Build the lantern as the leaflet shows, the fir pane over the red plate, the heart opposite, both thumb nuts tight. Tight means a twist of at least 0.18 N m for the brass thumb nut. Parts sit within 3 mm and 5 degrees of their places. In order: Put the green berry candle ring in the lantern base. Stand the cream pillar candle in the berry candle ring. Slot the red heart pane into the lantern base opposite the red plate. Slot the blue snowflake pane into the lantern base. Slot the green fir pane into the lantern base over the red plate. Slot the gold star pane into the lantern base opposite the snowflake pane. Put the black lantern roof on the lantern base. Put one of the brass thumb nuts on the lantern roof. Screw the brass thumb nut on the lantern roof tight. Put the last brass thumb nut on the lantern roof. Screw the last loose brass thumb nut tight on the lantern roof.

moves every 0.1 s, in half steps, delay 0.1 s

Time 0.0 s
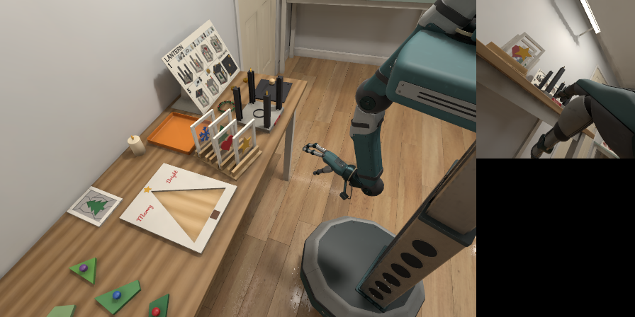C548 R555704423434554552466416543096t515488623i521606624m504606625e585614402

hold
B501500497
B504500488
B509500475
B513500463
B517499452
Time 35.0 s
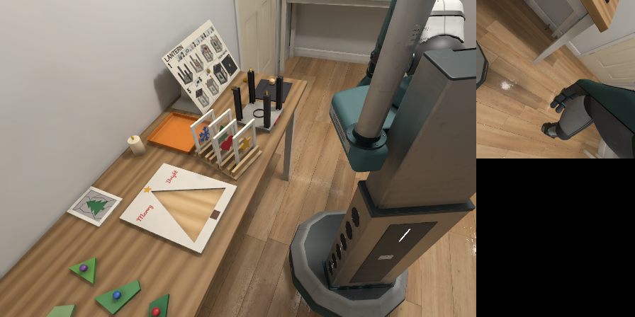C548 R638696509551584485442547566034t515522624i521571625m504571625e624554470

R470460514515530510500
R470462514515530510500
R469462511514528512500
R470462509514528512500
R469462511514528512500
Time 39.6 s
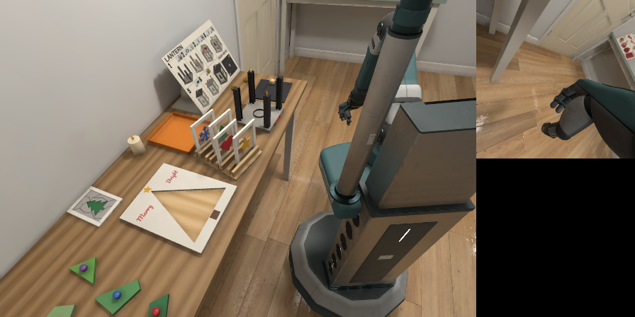C548 R621737515521597489480515597034t515522624i521571625m504571625e615598462

R500538500e500538500
R500538500e500538500
R500538500e500538500
R500536500e499538497
R500540500e500542500
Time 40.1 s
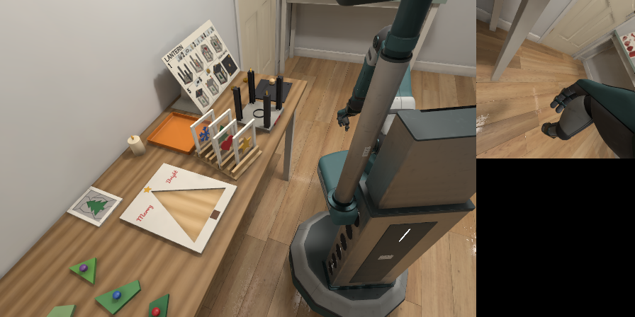C548 R621747515521597489480515597034t515522624i521571625m504571625e615609462

R500540500e500540500
R500540500e500540500
R500540500e500540500
R500538500e500540500
R500538500e500540500
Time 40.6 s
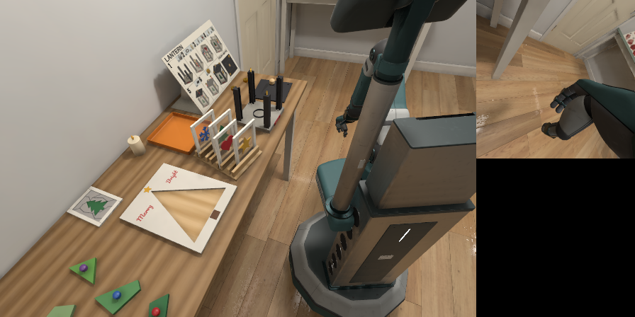C548 R621758515521597489480515597034t515522624i521571625m504571625e615620462

R500538500e500540500
R500540500e500540500
R500540500e500540500
R500540500e500540500
R500538500e499538497
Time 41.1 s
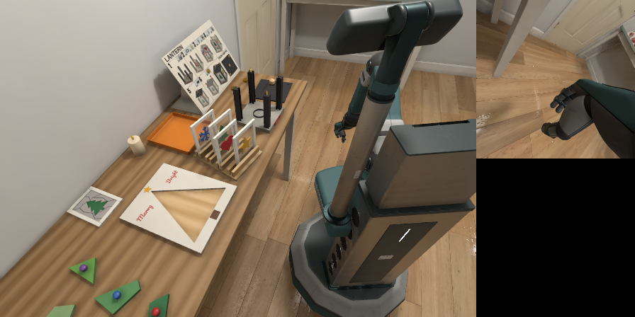C548 R621769515521597489480515597034t515522624i521571625m504571625e615630462

R500532500e499534493
R498524499e499526493
R498516499e499518497
R500510500e500510500
hold
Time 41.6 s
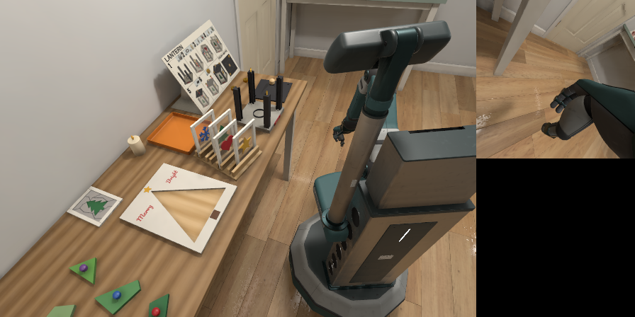C548 R620774515521597489480515597034t515522624i521571625m504571625e615637461

hold
R500502500
hold
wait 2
R500504500
R500512500e500512500
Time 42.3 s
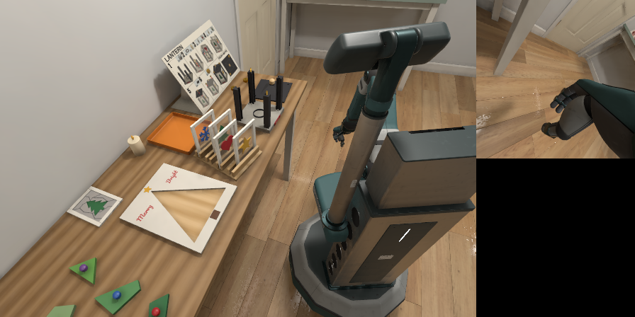C548 R621775515521597489480515597034t515522624i521571625m504571625e615637461

R500520500e500520500
R500526500e501526498
R500532500e500532500
R500540500e499540502
R500548500e500546504
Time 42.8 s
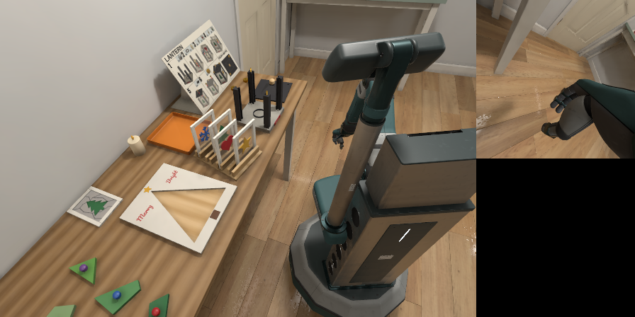C548 R621782515521597489480515597034t515522624i521571625m504571625e615645462

R500552500e502550505
R500548500e501546503
R500540500e500542500
R500538500e501538498
R500540500e500540500
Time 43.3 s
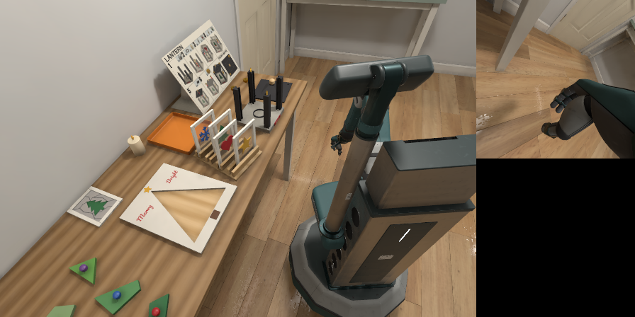C548 R621794515521597489480515597034t515522624i521571625m504571625e615657462

R500542500e500542500
R500544500e500544500
R500544500e500544500
R500542500e500542500
R500542500e500542500
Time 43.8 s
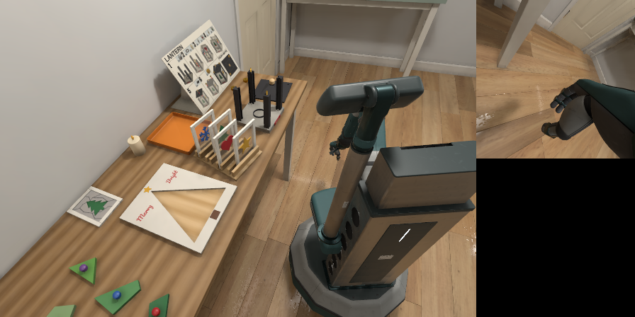C548 R621806515521597489480515597034t515522624i521571625m504571625e615669462

R500540500e500542500
R500540500e500540500
R500538500e500538500
R500540500e500540500
R500542500e500542500
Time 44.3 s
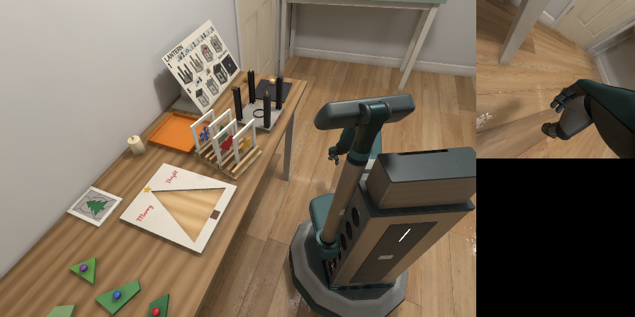C548 R621817515521597489480515597034t515522624i521571625m504571625e615680462

R500542500e500542500
R500540500e500540500
R500536500e499538497
R500544500e500544500
R500546500e499546502
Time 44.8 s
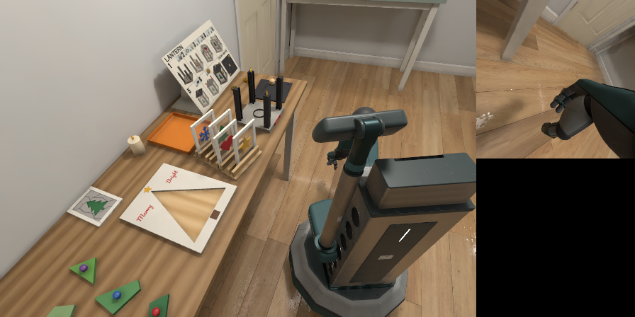C548 R621828515521597489480515597034t515522624i521571625m504571625e615691462

R500542500e500542500
R500540500e500542500
R500542500e500542500
R500542500e500542500
R500542500e500542500
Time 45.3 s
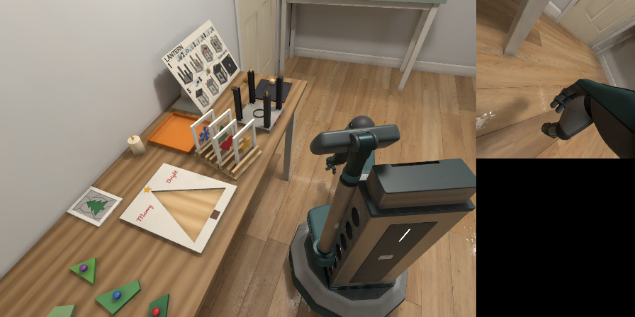C548 R621840515521597489480515597034t515522624i521571625m504571625e615703462

R500540500e500540500
R500540500e500540500
R500540500e500540500
R500540500e500540500
R500536500e499536497
